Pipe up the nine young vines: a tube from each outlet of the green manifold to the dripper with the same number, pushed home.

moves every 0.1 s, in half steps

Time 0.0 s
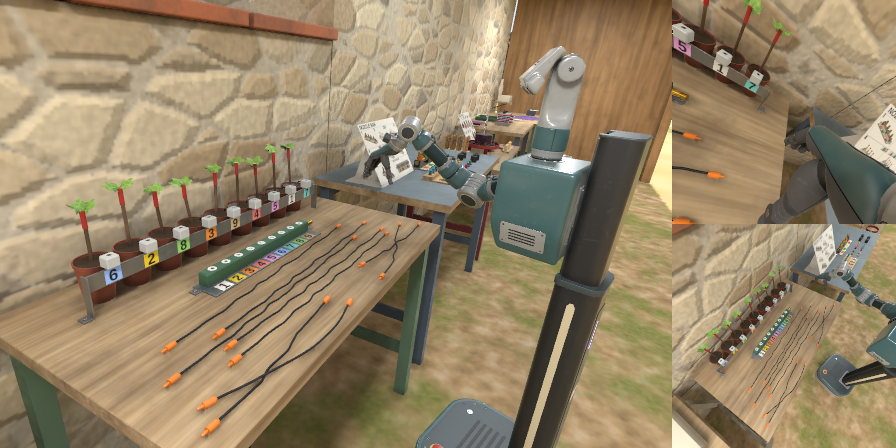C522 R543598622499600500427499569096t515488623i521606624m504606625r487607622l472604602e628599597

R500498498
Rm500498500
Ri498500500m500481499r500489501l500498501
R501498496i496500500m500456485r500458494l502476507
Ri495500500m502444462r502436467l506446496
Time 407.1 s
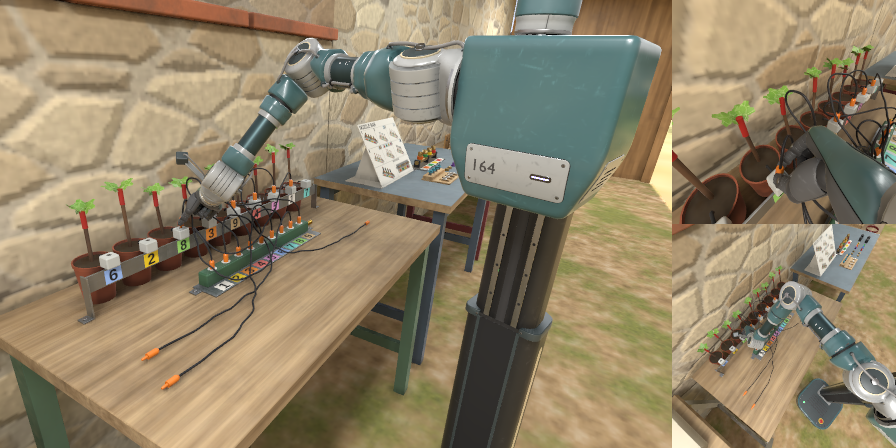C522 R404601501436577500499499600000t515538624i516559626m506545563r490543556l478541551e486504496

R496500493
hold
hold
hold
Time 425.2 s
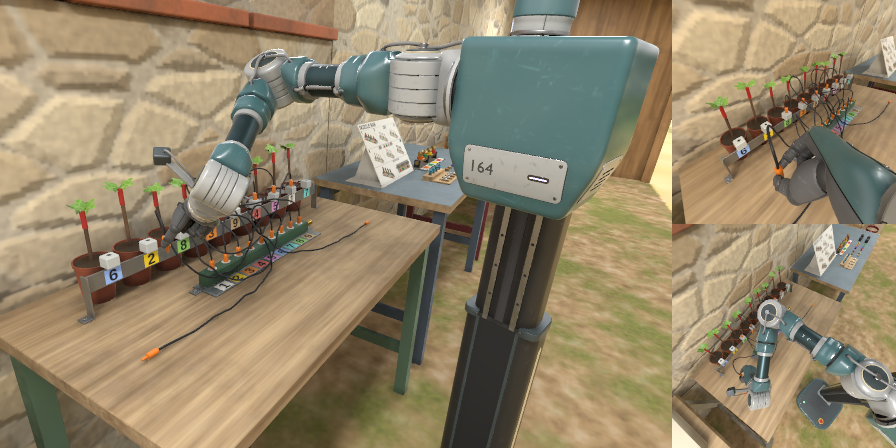C522 R421585435437578499498500600001t514536624i516559625m506545563r490543556l478542551e468511479

hold
hold
B497499500
B493498500
B487497500
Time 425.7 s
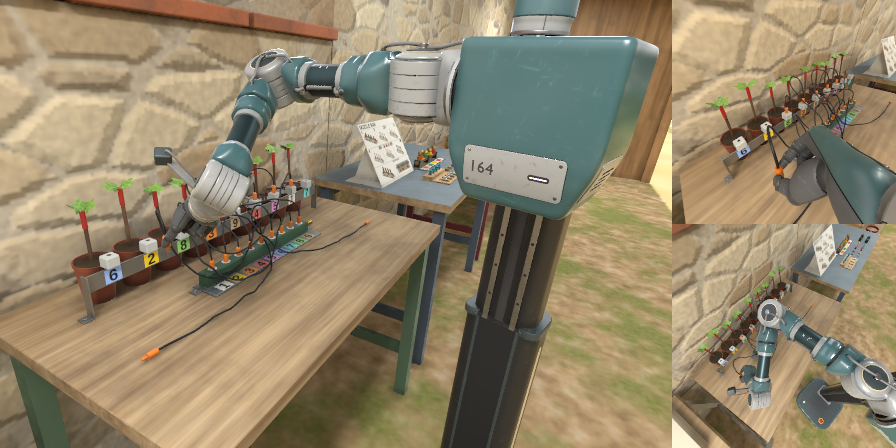C522 R421585436437578499498500600001t514536624i516559625m506545563r490543557l478542551e468511480

B482495500
B476494500
B471492499
B466491499
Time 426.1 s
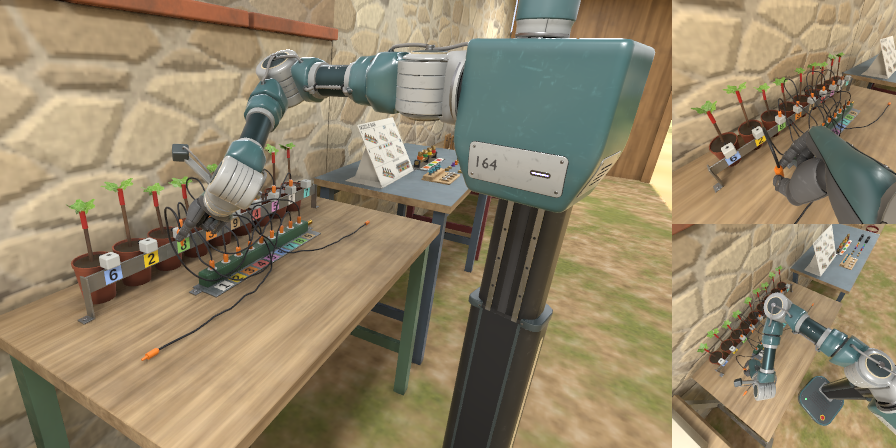C522 R426585445437578499499500600001t514536624i516559625m506545563r490543557l478542551e474510488

B461490500
B457489500
B453488500
B449487499
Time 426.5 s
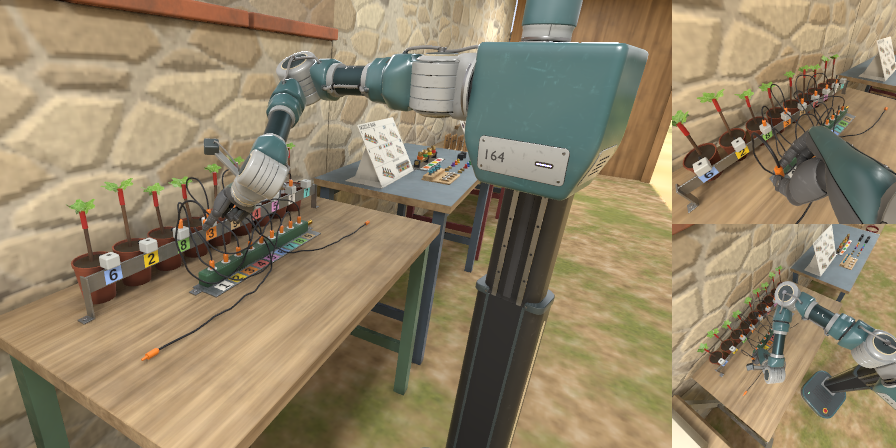C522 R435585460437578499499500600001t514536624i516559625m506545563r490543557l478542551e482511504

B446486500
B442484500
B439483500
B436483499
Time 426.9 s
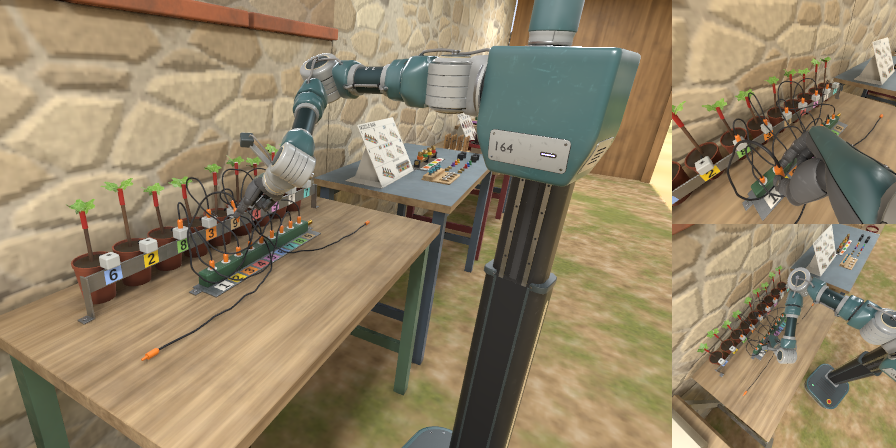C522 R447585482437578499499500600001t514536624i516559625m506545563r490543557l478542551e495511526

B434483499
B432483499
B431482500
B430481500
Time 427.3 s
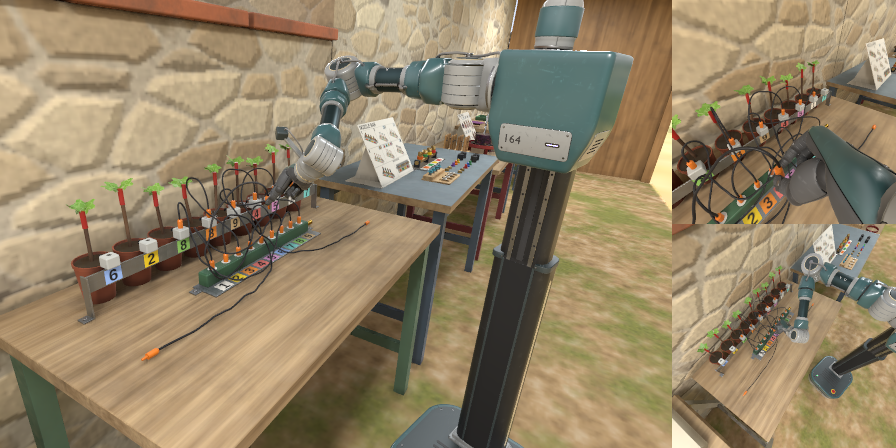C522 R462585507437578499499500600001t514536624i516559625m506545563r490543557l478542551e509511551

B429481500
B428481499
Rt502505499m500500501 B428481499
B429481500
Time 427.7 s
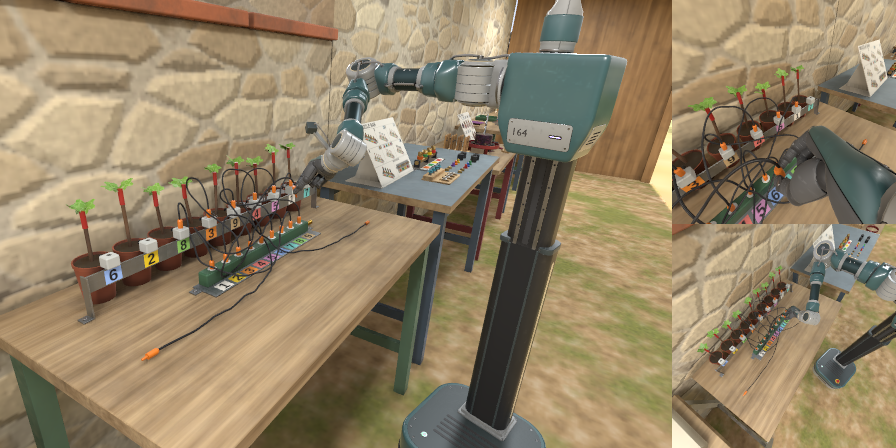C522 R477585535437578499499500600001t513536624i516559625m506545563r490543557l478542551e524511578

B430482500
Rt501503499l500500501 B432482500
Rt501503499i500498500 B434483499
Rt500500502i499503503m500499511r500497509l501497508 B517504500
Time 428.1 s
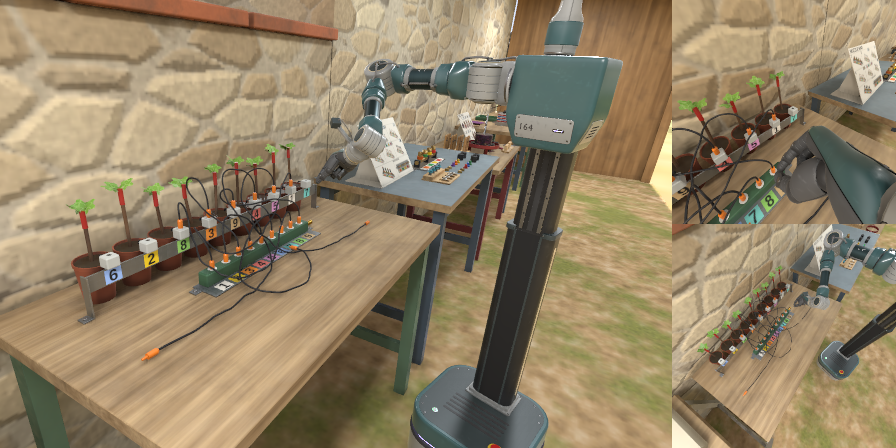C522 R492585560437577499499500600000t515541622i517554623m506545564r490543557l478542552e539511604

Rt500499502
Rt500500502i500500502
Rt500503500i500495500
Ri501493499
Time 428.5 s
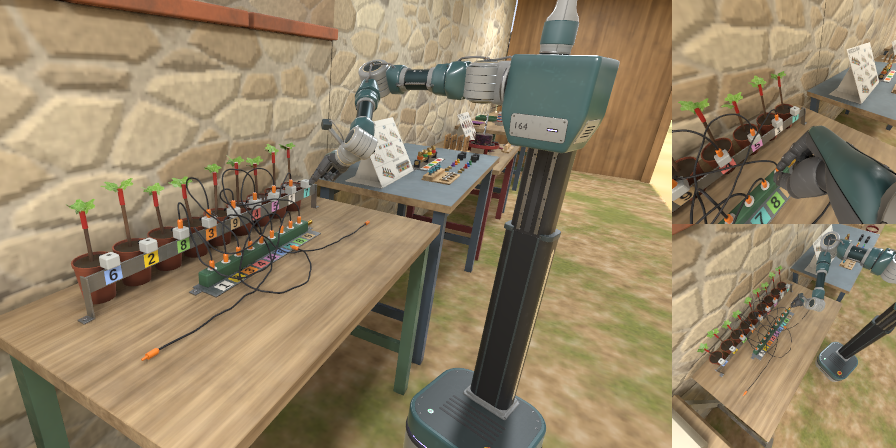C522 R481587550438578503501498600000t515541625i516556626m506544574r490540566l479539559e529511591

Rt500505498i501494498m500500499
Rt501510497i502490496m500500497r500501498l500501498
Rt501513495i502488495r500500497l501500497
Rt501512496m500500497r500500497l501500497
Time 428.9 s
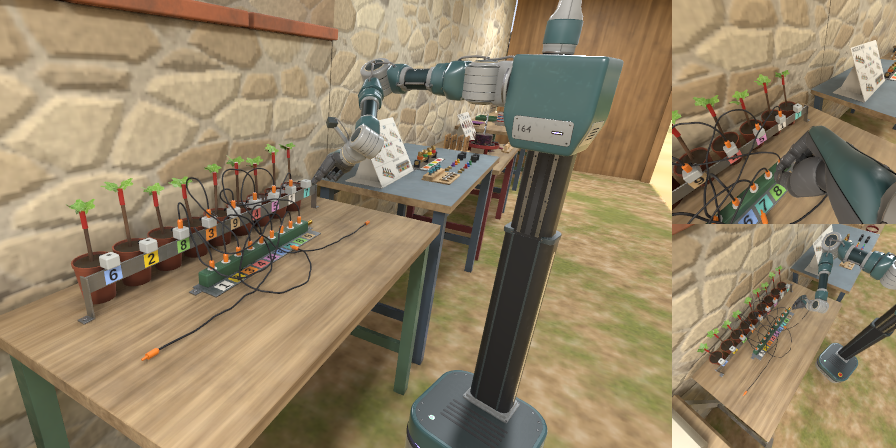C522 R489584554436577499500501600000t515543624i517553625m506544572r490540564l479539558e536510596

Ri502489496m500500497r500500497l501501497
R488504484t501510496i502490496m500500497r500500497l501501497 B502499502
R499502504m500500497
R511498512500502500500i501490496m500500497r500501497l500500498
